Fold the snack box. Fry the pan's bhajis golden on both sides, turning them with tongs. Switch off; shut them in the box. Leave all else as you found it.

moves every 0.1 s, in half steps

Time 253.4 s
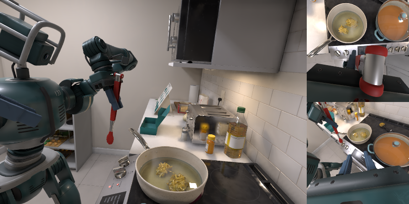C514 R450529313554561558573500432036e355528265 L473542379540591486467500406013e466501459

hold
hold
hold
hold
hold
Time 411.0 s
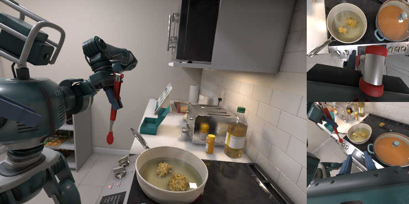C514 R450529313554561558573500432036e355528265 L473542379540591486467500406013e466501459

hold
hold
hold
hold
hold
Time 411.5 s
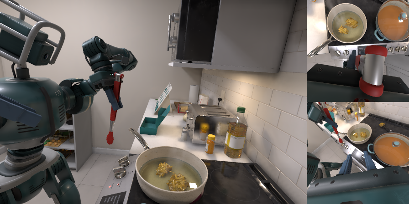C514 R450529313554561558573500432036e355528265 L473542379540591486467500406013e466501459

hold
hold
hold
hold
hold
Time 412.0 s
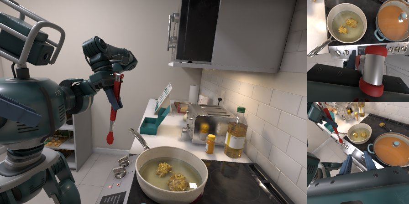C514 R450529313554561558573500432036e355528265 L473542379540591486467500406013e466501459

hold
hold
hold
hold
hold
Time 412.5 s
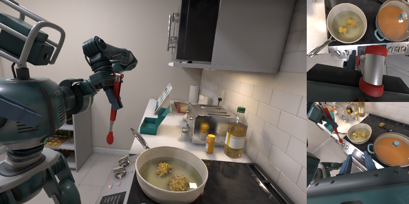C514 R450529313554561558573500432036e355528265 L473542379540591486467500406013e466501459

hold
hold
hold
hold
hold
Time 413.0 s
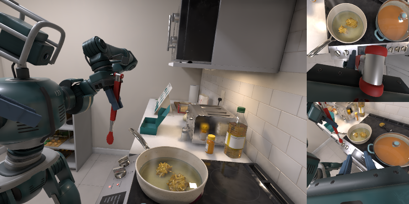C514 R450529313554561558573500432036e355528265 L473542379540591486467500406013e466501459

hold
hold
hold
hold
hold
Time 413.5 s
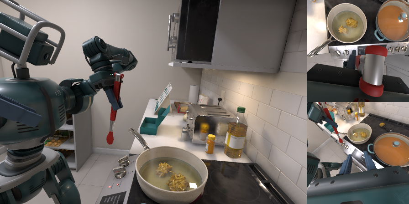C514 R450529313554561558573500432036e355528265 L473542379540591486467500406013e466501459

hold
hold
hold
hold
hold
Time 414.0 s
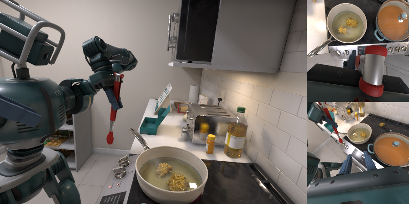C514 R450529313554561558573500432036e355528265 L473542379540591486467500406013e466501459

hold
hold
hold
hold
hold
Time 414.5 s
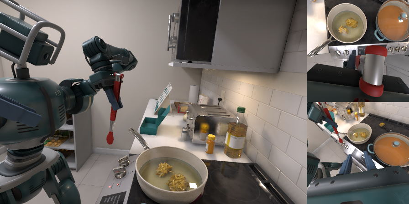C514 R450529313554561558573500432036e355528265 L473542379540591486467500406013e466501459

hold
hold
hold
hold
hold
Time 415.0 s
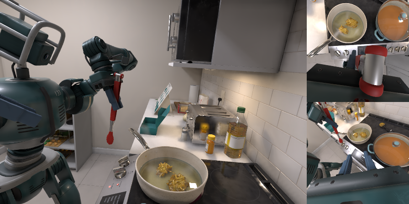C514 R450529313554561558573500432036e355528265 L473542379540591486467500406013e466501459

hold
hold
hold
hold
hold
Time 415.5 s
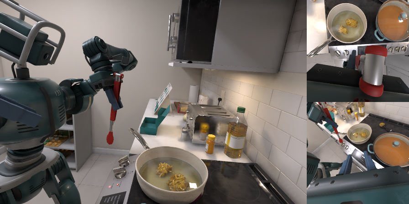C514 R450529313554561558573500432036e355528265 L473542379540591486467500406013e466501459

hold
hold
hold
hold
hold
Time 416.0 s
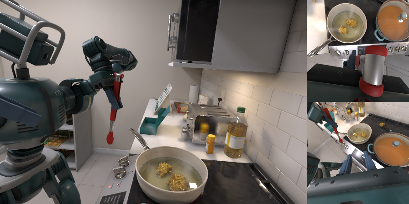C514 R450529313554561558573500432036e355528265 L473542379540591486467500406013e466501459

hold
hold
hold
hold
hold
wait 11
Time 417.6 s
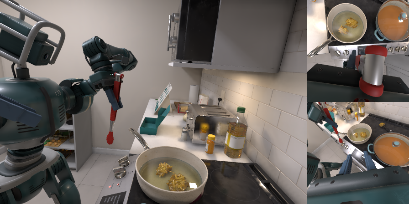C514 R450529313554561558573500432036e355528265 L473542379540591486467500406013e466501459

hold
hold
hold
hold
hold
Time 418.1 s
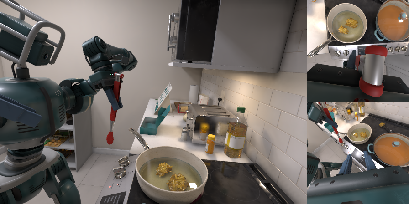C514 R450529313554561558573500432036e355528265 L473542379540591486467500406013e466501459

hold
hold
hold
hold
hold
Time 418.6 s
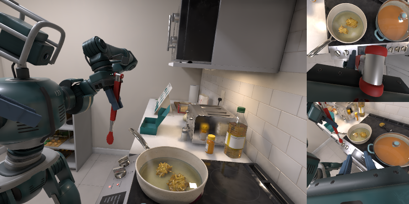C514 R450529313554561558573500432036e355528265 L473542379540591486467500406013e466501459

hold
hold
hold
hold
hold
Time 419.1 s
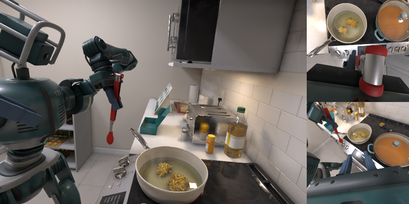C514 R450529313554561558573500432036e355528265 L473542379540591486467500406013e466501459

hold
hold
hold
hold
hold
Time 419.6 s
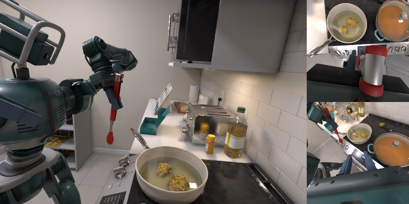C514 R450529313554561558573500432036e355528265 L473542379540591486467500406013e466501459

hold
hold
hold
hold
hold
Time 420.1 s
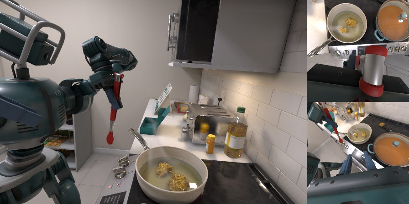C514 R450529313554561558573500432036e355528265 L473542379540591486467500406013e466501459

hold
hold
hold
hold
hold
